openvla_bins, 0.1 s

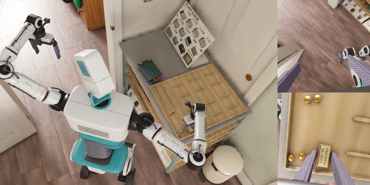R 327 224 1588, -4 52 86, 91 -34 25, 41. L -548 -232 1479, -4 52 85, 97 24 -10, 128. Base. Camera 1476, 4 -52 -85

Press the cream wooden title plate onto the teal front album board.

128 128 128 128 128 128 1 128 128 128 128 128 128 255 128 128 128
